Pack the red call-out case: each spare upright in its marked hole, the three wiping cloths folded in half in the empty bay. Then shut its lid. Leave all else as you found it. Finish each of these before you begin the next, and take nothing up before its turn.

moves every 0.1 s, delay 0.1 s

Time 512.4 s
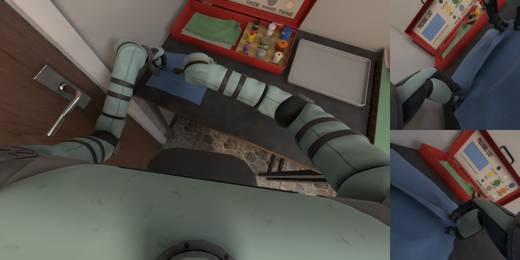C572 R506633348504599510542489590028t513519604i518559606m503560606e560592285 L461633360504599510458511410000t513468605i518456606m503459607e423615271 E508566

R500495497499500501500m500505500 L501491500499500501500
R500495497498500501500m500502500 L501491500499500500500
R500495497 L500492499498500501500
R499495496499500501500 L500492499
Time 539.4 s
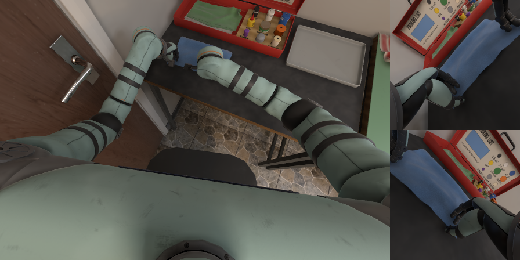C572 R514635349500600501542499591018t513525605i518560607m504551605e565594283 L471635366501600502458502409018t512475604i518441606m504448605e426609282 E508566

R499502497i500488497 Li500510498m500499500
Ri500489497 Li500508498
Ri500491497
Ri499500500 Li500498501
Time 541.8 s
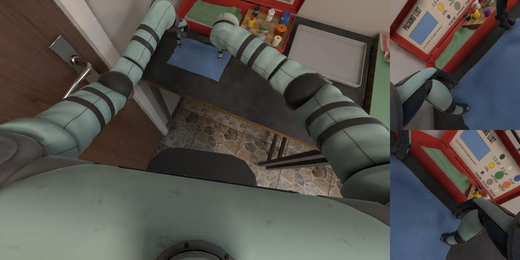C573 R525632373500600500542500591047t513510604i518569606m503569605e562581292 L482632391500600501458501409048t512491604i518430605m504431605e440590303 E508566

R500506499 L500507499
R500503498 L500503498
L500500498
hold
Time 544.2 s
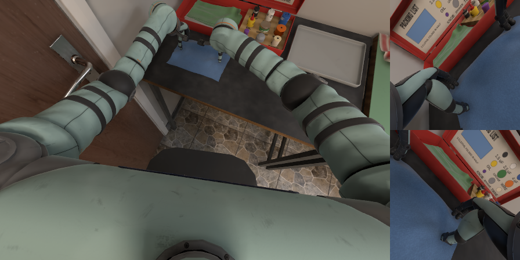C572 R525635374500600501542499591044t512510605i518566606m504567605e560581293 L482635393500600501458501409043t512490605i518435605m503433606e442589305 E508566

R502502501i500494500 L501501501i500505500
Ri500494500 L501501502i500506500
R502502501t500505499i500493499 L501501502i500506500
R502503501i500493499 L501501502t500499500i500506500
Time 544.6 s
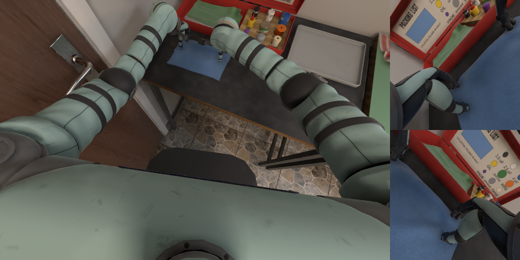C572 R526635375500600501542499591040t512511605i518561606m504566605e559581293 L483635393500600501458501409041t513490605i518441606m503432605e443588306 E508566

R501502501t500505500i500493499 L501501502i500507499
R501502501t500505500i500494500 L501502501i500507499
R501502501 L501501501t500500499i500507499
R501502501t500505500i500494500 L501501501t500501500
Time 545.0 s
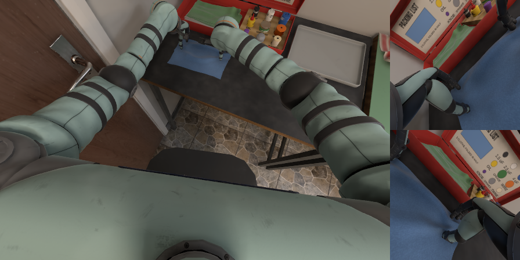C572 R526635376500600501542499591034t512514604i518556606m504566605e559580293 L483635394500600501458501409040t512493605i518448605m503432605e444587306 E508566

R501503500t500505500i500493499 L501501501i500505500
R501502500t500505500i500493499 L501501501t500499500i500504500
R501502500t500505500i500498499 L501501501t500499500i500505500
R501502501t500506500 L501501501i500505500
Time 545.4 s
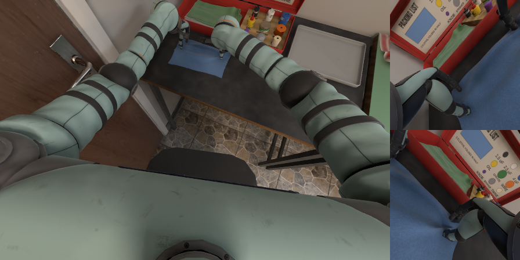C572 R526635377500600501542499591030t513517605i518552606m504567605e558580293 L483635395500600501458501409040t512496605i518454605m503432605e445586307 E508566

R501502501t500502499i500498499 L501501501i500505499
R502502501t502516496i499490497m500495499 Li500506498
Rt503528491i499483494m500491498 L501501500t500490500i499505498m500502500
R501502499500500500500t504533487i499481491m500489497 Lt501476498i498511495m500507499
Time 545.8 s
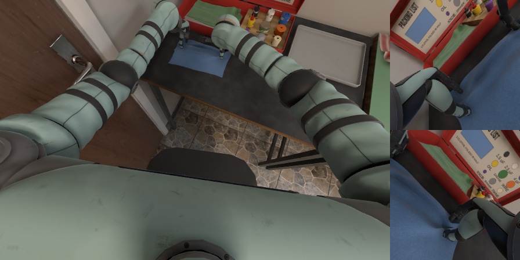C572 R527635378500600500542500591025t512519604i518548604m504566605e557579294 L484635396500600501458501409038t513497604i518460605m503432605e445584308 E508566

Ri499484492m500491498 Lt502464493i498516491m500511498
Rt503522490i499483492m500493499 Lt503463490i497516490m500512497
R501501499i499482491 Lt503471489i498511493m500513497
Rt504523489i499480491m500494499
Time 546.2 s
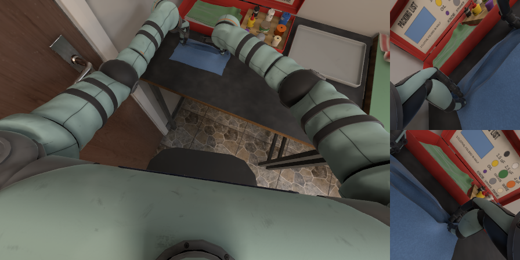C572 R527635378500600500542500591005t513532602i517544604m504556603e557579294 L484635396500600500458500409011t513480603i516469600m503443603e446584308 E508566

Rt504525487i499479490m500494498 Lt503472489i498512492
Ri498478489 Lt503469488m500505500
Rt504526487i498477489m500497499 Lm500505500
Rm500497500 Lt504469487m501505499
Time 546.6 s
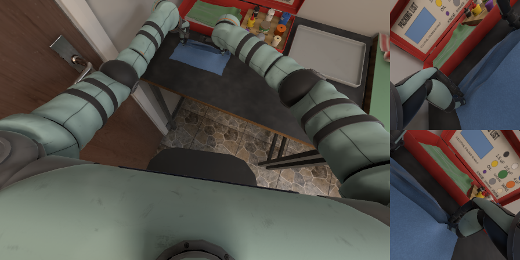C572 R527635378500600501542500591001t512533602i517544605m504550602e557579294 L484635396500600501458501409006t512478604i517468601m503451602e446584308 E508566

Rt505526487i497476488 Lt504468486m501506498
Rt505526486m500496499
Ri496477487m500495499 Li497514490
Rt506526486i496476486m500495498
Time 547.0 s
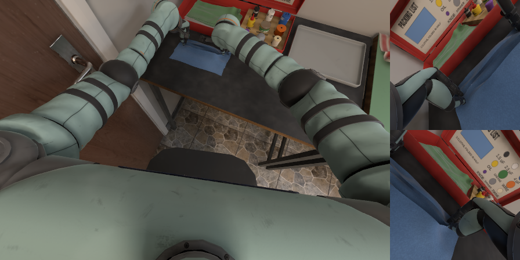C572 R527635378500600501542500591000t511536602i518541605m504550603e557579294 L484635396500600501458501409005t512477604i517467602m504453602e446584308 E508566

Lt504468486m500505498
Rm501495498
Rt506526486
Li497515490
R501501498m500494498 L501499499
R501499498 L501498499
R501497498t506526486 L500495500m500505498
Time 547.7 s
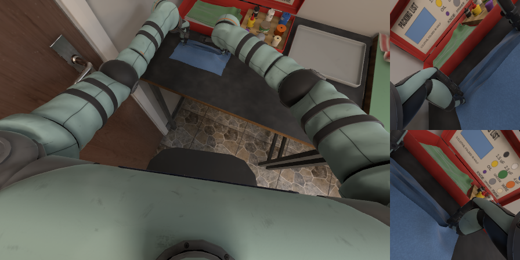C572 R527635378500600500542500591000t511537602i518540605m504549603e558579294 L484635396500600501458501409004t513476604i517466602m504454602e446584308 E508566

R501495497m500493497 L500492500
R501493497i498489492 L500491499t504468486
R500490497 L501490498
R499490497 L501490498m500503499
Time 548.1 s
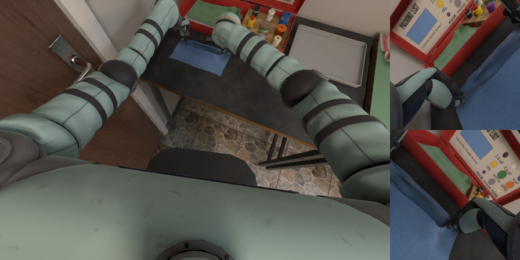C573 R527633376500600500542500591000t510542601i516529600m504550604e559579293 L484633396500600501458501409002t513476604i517466602m504457602e445584307 E508566

R499491497 L500490499t504468485
R500491497 L500490499
R500492497 L501491499
R500493498 L501493499
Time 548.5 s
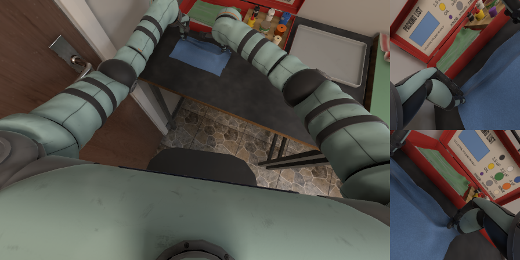C573 R526630376500600500542500591000t510543600i516530600m503551604e560579293 L484629396500600501458501409002t513476604i517466602m504457602e445584307 E508566

R500495498 L500495498
hold
L500498498
hold
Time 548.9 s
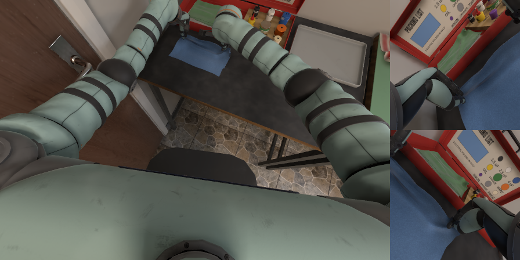C573 R526628376500600500542500591000t510543600i516530600m503551604e561579293 L484628396500600501458501409002t513476604i517466602m504457602e445584307 E508566

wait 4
L500498497
hold
hold
L499498498
R500496498 L499496498
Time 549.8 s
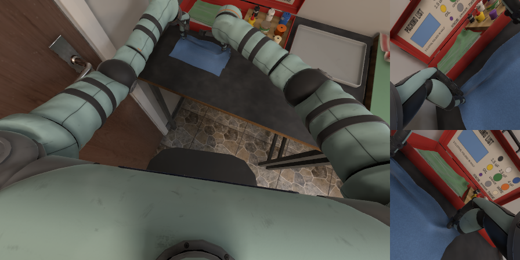C573 R526628376500600500542500591000t510543600i516529600m503551604e561579293 L484628396500600501458501409002t513476604i517466602m504457602e444584307 E508566

R500494498 L500494498
R500491497 L500491497501500500500
R499489496501500500500 L499488497
R499487496501500499500 L499486497501500499500
